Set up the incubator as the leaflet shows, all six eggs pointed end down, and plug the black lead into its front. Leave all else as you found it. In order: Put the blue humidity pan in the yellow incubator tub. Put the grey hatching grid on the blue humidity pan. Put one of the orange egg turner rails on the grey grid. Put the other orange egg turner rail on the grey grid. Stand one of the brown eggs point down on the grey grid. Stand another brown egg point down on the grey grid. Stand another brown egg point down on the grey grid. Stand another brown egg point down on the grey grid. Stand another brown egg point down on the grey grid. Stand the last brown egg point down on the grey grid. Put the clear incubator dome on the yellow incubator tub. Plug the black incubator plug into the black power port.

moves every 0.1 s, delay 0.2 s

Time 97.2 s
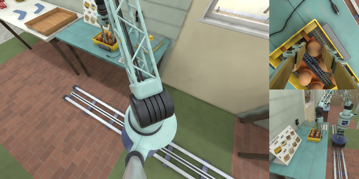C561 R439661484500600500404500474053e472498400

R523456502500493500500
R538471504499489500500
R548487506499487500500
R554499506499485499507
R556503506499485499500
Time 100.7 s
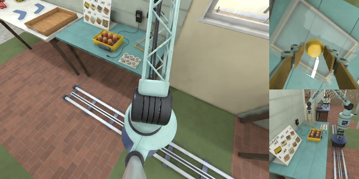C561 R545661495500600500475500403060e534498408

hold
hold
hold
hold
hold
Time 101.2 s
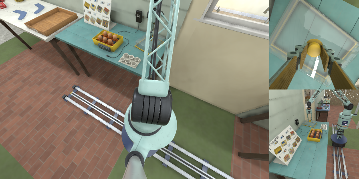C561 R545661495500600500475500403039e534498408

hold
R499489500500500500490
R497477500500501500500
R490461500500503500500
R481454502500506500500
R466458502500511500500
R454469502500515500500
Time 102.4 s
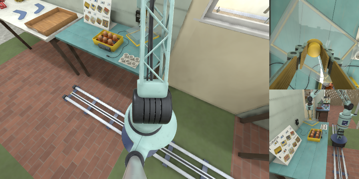C561 R517636496501600500445500417039e516486398

R445483503500517501500
R445483504500517501500
R445483503500518502500
R445484503500518502500
R445486503501517501500
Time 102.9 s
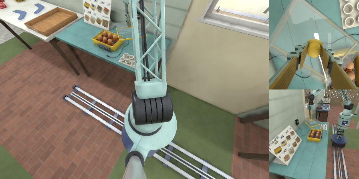C561 R488627498501600500420501440039e500485396

R444488503501517501500
R444489503501518501500
R444493503500518502500
R444498503500518502500
R445507504501517501500
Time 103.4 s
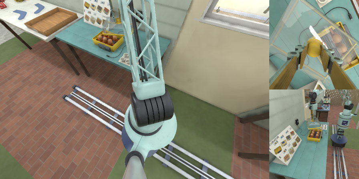C561 R458621500501600500404501472039e485489396

R448517503501516501500
R459531502501513501500
R472541502501509502500
R486539501
R496528500
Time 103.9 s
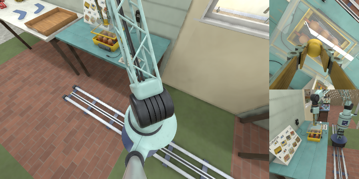C561 R432630501502600499400502501039e470501401

R501513499
hold
hold
hold
R501503500500501500500
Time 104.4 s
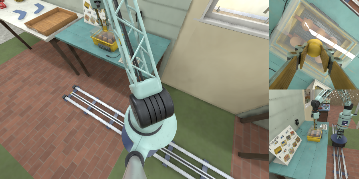C561 R430640501499600500400499503039e470503403

R501506500
R501508500
R501508500
R500508500
R500507500
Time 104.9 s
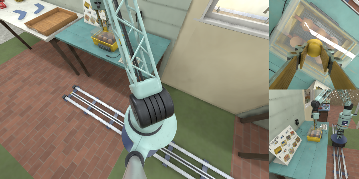C561 R430643501499600500400499503039e469504404

R500504500
hold
hold
hold
R500501499500500500517
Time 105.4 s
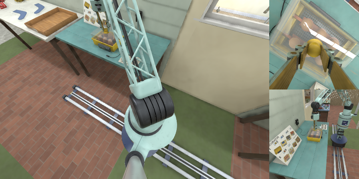C561 R430646501500600500400500504039e469505404

hold
hold
hold
R500498500
R500491500
R500480500
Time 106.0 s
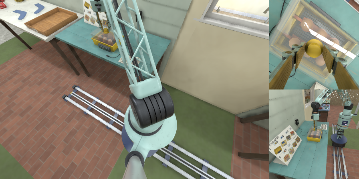C561 R430646501500600500400500504056e469505404

R500465499500499500500
R500456496500497500500
R501462487499493500500
R502476477499488500478
R502494471499484499500
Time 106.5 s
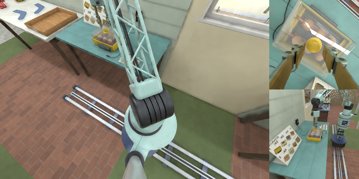C561 R430630500499600501400499500056e471496398

R502505468499482499500
R502512467499482499500
R503513466499482500500
R503511466499482500500
R503512467499482499500
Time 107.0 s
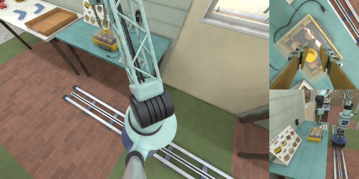C561 R432630484500600501405500470034e472486388

R503511467499482499500
R503511466499482500500
R503512467498482500500
R502513467498482499500
R502518468499482499500
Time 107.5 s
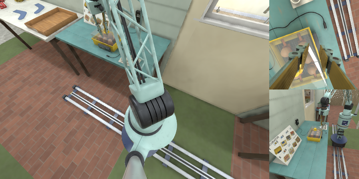C561 R433637466500600501420501440034e472478380

R503525469499483500500
R503536473499485500500
R502545479499488500500
R501549486499492500500
R501548491499496500500
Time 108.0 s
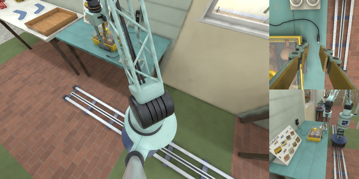C561 R434651450500600501443501418034e469479380

R500538496499498500500
R500526499
R501512499
R500504500
hold
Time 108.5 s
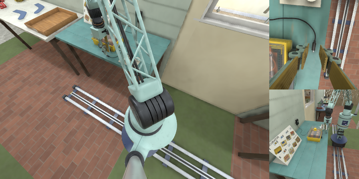C561 R435671447501600499448500415034e464489388

R500500500
R500502500
R501509500500501500500
R502518500
R502522499500501500500
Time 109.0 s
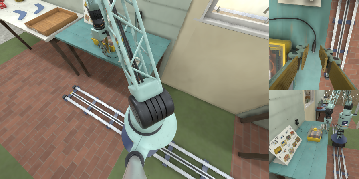C561 R435672447500600500447500415034e464490389

R501519500
R500511500
hold
hold
R500500500501500500474
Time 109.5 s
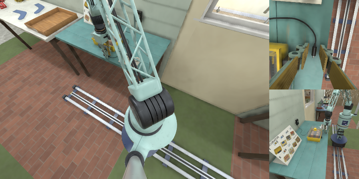C561 R435680447500600500446500416034e462495392

hold
R500500500500500500500
hold
hold
hold
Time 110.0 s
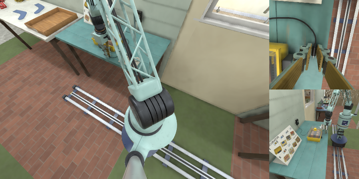C561 R435680447500600500446500416013e462495392

hold
hold
R499494500500503500500
R498489501500507500500
R497489502500512500500
R497494503500516500500
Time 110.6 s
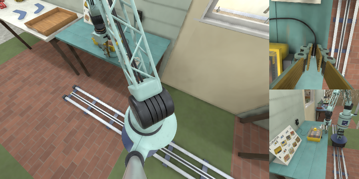C561 R435678447500600500442500418012e463493391

R496497504499518500500
R496497504500519500500
R496499504500518500500
R496499503500518500500
R496499503500518500500
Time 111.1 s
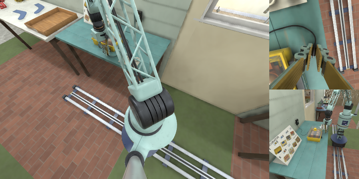C561 R433676449500600500419500441012e462493391

R496499503500518500500
R496499503501518500500
R496500504501518500500
R496500504500518500500
R496500503500518500500
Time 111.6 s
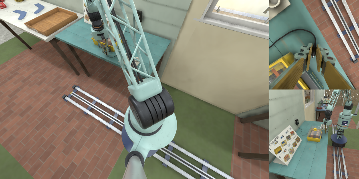C561 R431675451500600500404501472012e461494391

R496500503500518501500
R496500503501518501500
R496500504500518500500
R496500503500518500500
R496500504500519500500
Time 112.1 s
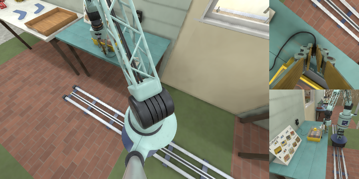C561 R429675452500600500400500506012e460495392

R496500503500518500500
R496500503500518500500
R497501503501518500500
R497501503501515500500
R497500503500512501500
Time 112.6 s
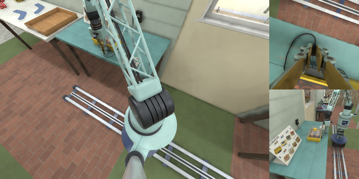C561 R427676454500600500408500539012e459496392

R499500502500507500500
hold
hold
hold
R502500504
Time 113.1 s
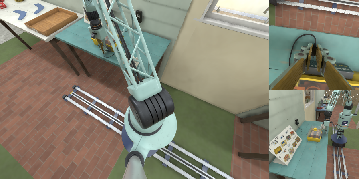C561 R426676455500600500413500550012e459496392

R504500509
R505500510
R504500507
R503501505
R502502503
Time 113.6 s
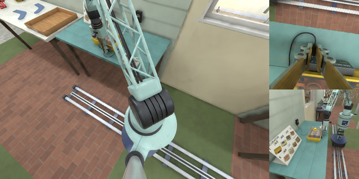C561 R428676458500600500413500549012e460498394

R502503503
R502503503
R502503504
hold
R502503504
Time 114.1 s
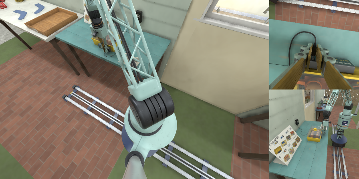C561 R429676460501600500413500549012e461498395

R502503504
R502503505
R502503504
R502503504
R502503504
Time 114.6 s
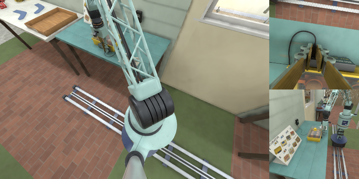C561 R429676461501600500413500549012e461498395

hold
hold
R500502502
R499501500
hold
hold
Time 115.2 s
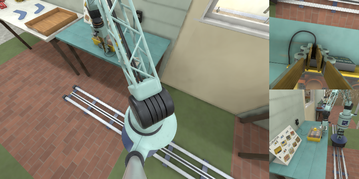C561 R429676461501600500413500550012e461498395

R500500500500500500519
hold
hold
hold
hold
